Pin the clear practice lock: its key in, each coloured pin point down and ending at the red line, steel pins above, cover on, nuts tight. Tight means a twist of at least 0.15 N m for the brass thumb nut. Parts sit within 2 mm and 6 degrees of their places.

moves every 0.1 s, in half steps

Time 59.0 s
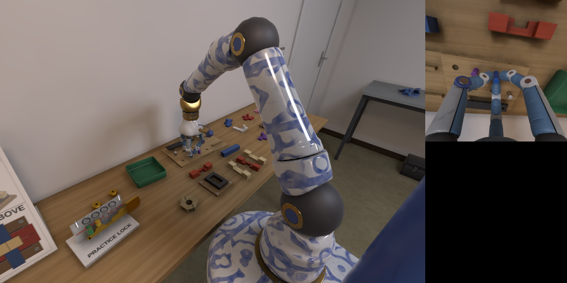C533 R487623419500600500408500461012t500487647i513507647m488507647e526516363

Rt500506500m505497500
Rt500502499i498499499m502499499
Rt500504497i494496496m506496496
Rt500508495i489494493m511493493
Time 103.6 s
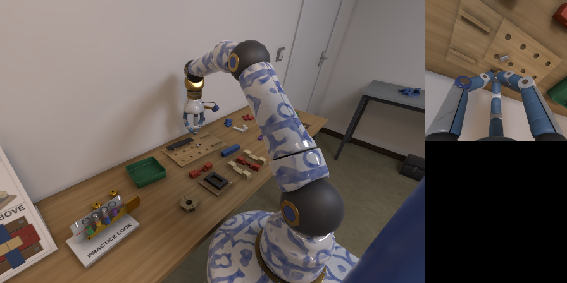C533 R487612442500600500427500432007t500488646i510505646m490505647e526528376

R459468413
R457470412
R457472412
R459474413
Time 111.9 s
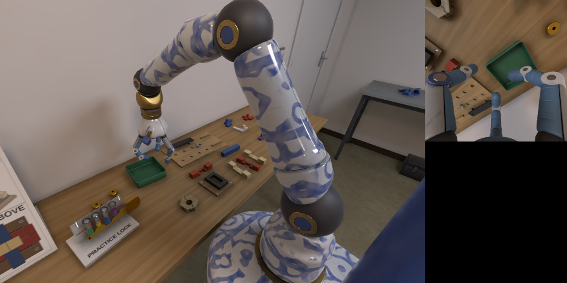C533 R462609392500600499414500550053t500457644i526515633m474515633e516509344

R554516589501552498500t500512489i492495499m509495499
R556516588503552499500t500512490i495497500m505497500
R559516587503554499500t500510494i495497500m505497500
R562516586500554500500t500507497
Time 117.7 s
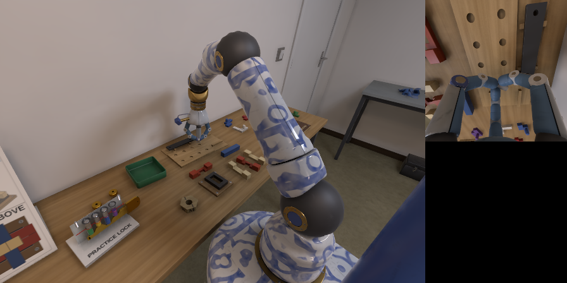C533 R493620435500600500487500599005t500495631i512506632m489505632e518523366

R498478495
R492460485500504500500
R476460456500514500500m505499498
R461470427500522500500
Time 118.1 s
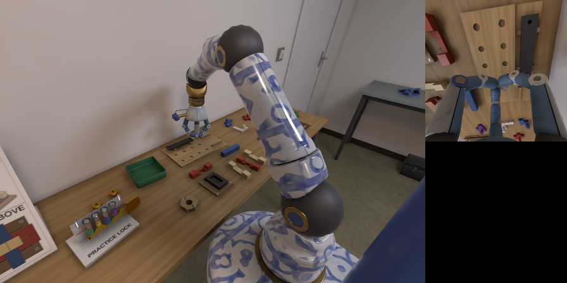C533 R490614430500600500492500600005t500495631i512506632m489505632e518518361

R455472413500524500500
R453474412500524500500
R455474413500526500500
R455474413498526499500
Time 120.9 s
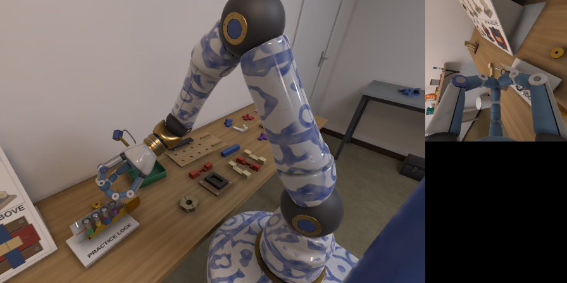C533 R442597336432539438530592526005t500495632i512506632m489505632e517508339

R502518505470502537500
R503514503479502526500
R502508501489500515500
Ri495500497
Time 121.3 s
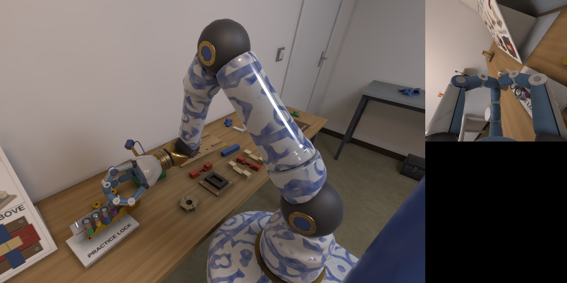C533 R442600337426514434511599509005t500495632i512506632m489505632e509517351

hold
hold
hold
hold
hold
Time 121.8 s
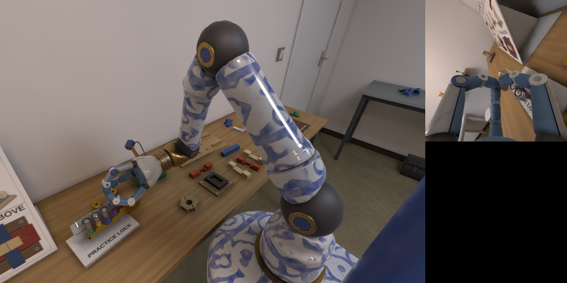C533 R442600337426514434510599509005t500495632i512506632m489505632e509518351

R502510501m505500497
R503520503
R500522504
R501520503
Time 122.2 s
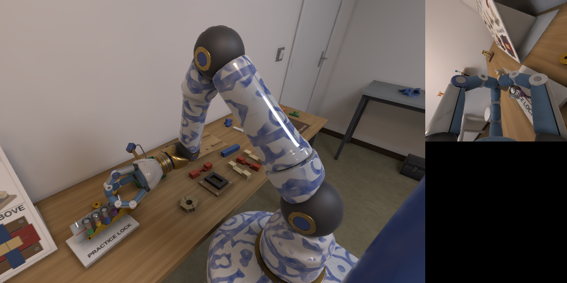C533 R442603338426514434510599509005t500495631i512506632m489506632e507520353

R502518501
R500516500
hold
hold
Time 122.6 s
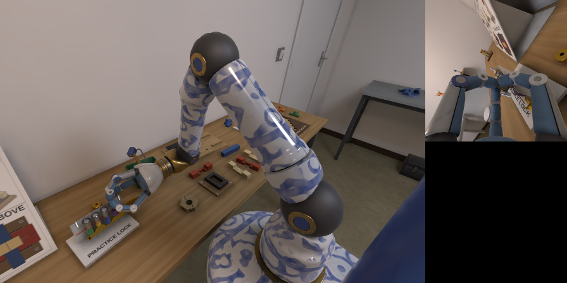C533 R442606338426514434510599509005t500495631i512506632m489506632e506523354

hold
R502500501t500499500i496500498m504500498
R502502501
R502502501i498499499m502499499
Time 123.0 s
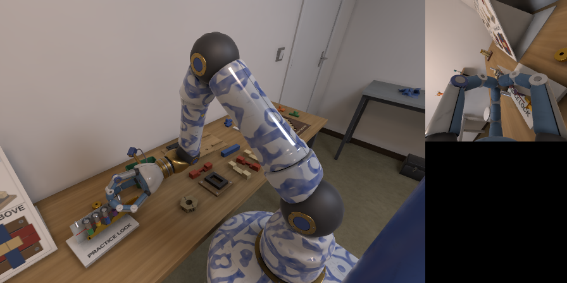C533 R442607338426514434510599509006t500494632i512507632m489506632e506523354

R502502501
Rm502500499e494500495
hold
hold
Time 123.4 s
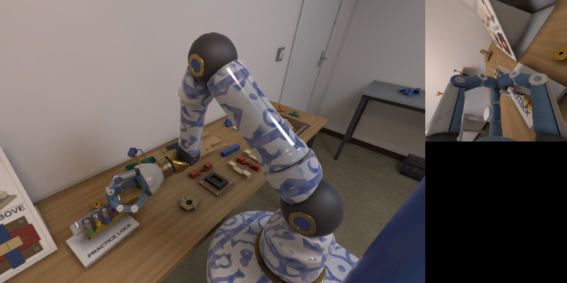C533 R442607338426514434510599509006t500494632i512506632m488506632e505523354

hold
R500498500i498500499
Rt500497501i500501500m500501500
R502498501t500492501i502502500m498503500
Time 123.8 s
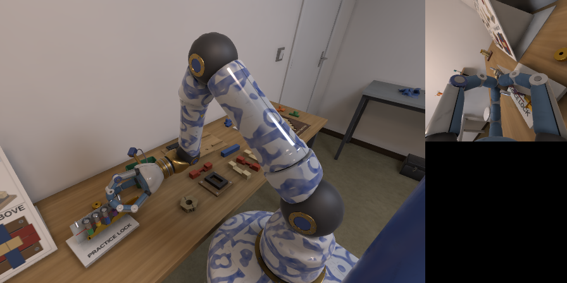C533 R442607338426514434510599509008t500492632i513507632m488506632e505523354

R504498502t500489501i503503501m496503501
R503500503t500491500i503502500
R503500503
Ri501501500m499501500
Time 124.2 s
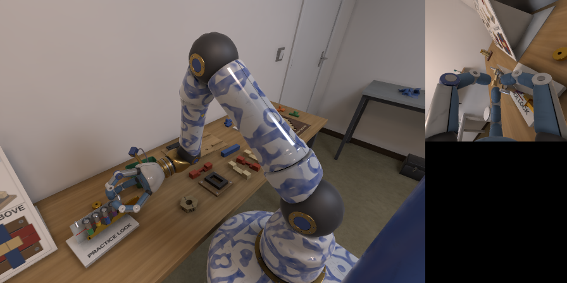C533 R443607338426514434510599509020t500482632i516509632m485509633e505523354

R502500501
hold
hold
R503478503501500498500
R506458505504500495500
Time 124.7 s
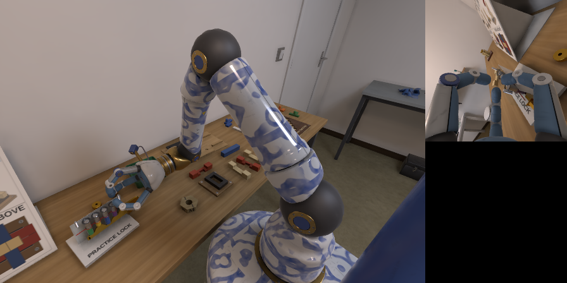C533 R443604339426515434511599510021t500481632i516509632m484509633e506521353

R505454503515500483500
R501460498527498466500
R497466497535498459500
R497472497540500457500
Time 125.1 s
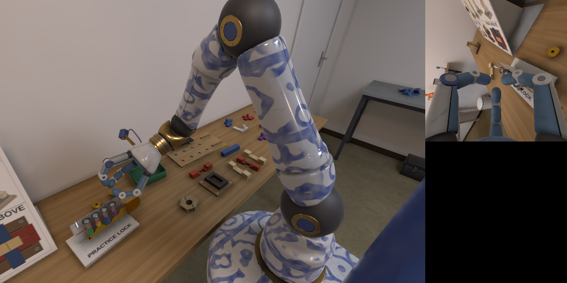C533 R444596339434546440535589530021t500481632i516509632m484509633e518507339

R495478496541500455500
R495480496539500454500
R493480497539500454500
R491482496541500455500
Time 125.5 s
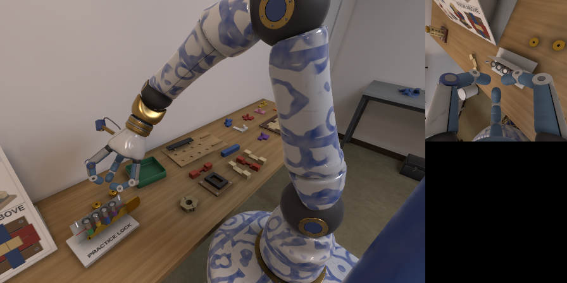C533 R443593338456580460560559553021t500481632i516509632m484509633e528500326

R492484494541500455500
R493486492539500454500
R494488495538500456500
R495490496535500457500
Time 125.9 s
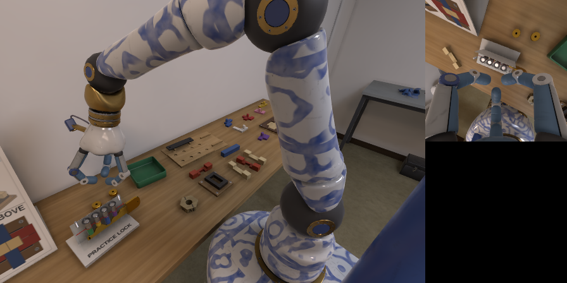C533 R442590338485598487573520565021t500481632i516509632m484509633e524500319

R497492497529500465500
R497496497520500476500
R501498498510500487500
hold
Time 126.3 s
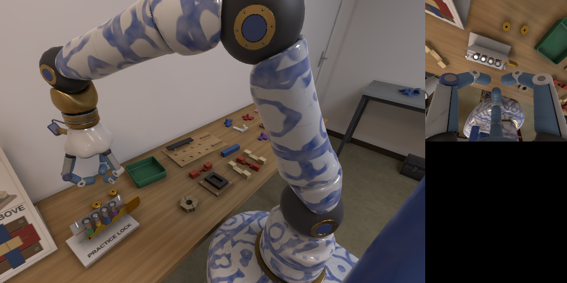C533 R442589338500600500575500566021t500481632i516509632m484509633e517503315

hold
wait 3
R500500500t500498502i503501502m498501502
Rt500484511i514508511m486508511
Rt500464517i534519517m466519517
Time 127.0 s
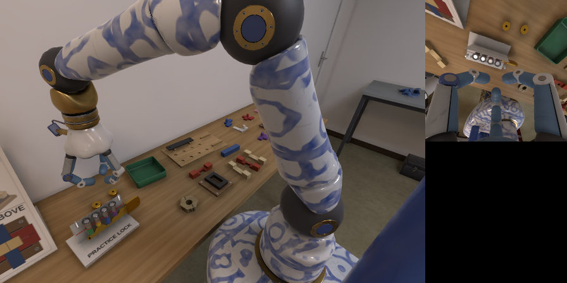C533 R442589338500600500575500566030t500477637i520512636m480511637e517504315

Rt500447511i547527511m453527511
Rt500456503i540523502m459523502
Rt500473497
hold
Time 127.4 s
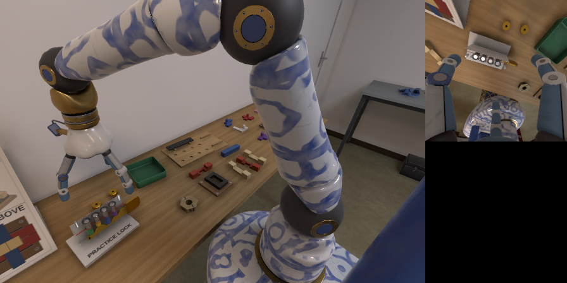C533 R442589338500600500575500566141t500421648i568539647m432539648e517504315

hold
hold
hold
hold
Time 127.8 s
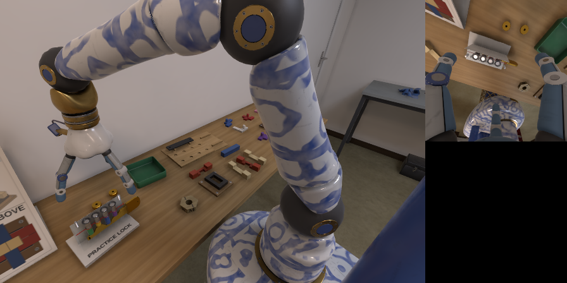C533 R442589338500600500575500566142t500418646i570541647m429541647e517504315

hold
R508506521500490500500t500506500i495497500m505498500
R514512546500478500500t500512500i490494500m510495500
R522516572500468500500t500512500i490494500m510495500
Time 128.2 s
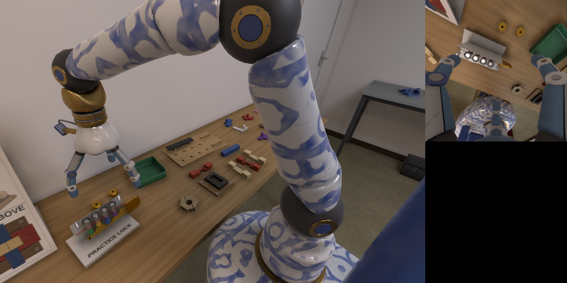C533 R444591345500600500567500574130t500427647i563536647m437537647e517504317

R526520587500462500500t500509500i490495500m509495499
R529522595500458500500t500506500i490494500m509495499
R530522598500456500500t500505500i490494500m509495500
R530522596500456500500t500505500i490494500m510494500
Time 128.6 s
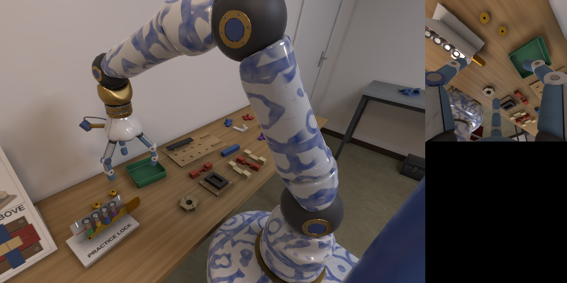C533 R450596366500600500540500592106t500436647i551529647m448530647e515505325

R529522595500456500500t500507500i490494500m510494500
R528522597500456500500t500508500i490494500m510494500e486518540
R530522598500458500500t500509500i490494500m510494500
R529522595500458500500t500508500i490494500m510494500
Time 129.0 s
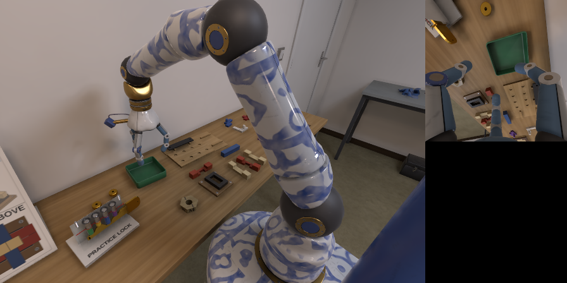C533 R456601387500600499508501600081t500446647i539522647m460523647e512509335

R528522597502456501500t500508500i491495500m510494500
R528522597501456503500t500508500i495498500m504497500
R530524596499456502500t500511500i497498500m504497500
R530524598500456500500t500512500
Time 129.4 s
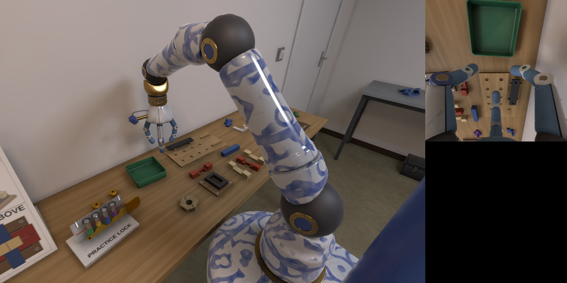C533 R463606409500600499474501597062t500458647i532518647m467519647e511515349

R528522597502456501500t500507498i489494497m511494497
R529522595502456501500t500502500i499500500m501500500
R529522595502456501500t500502500
R529524595502458501500
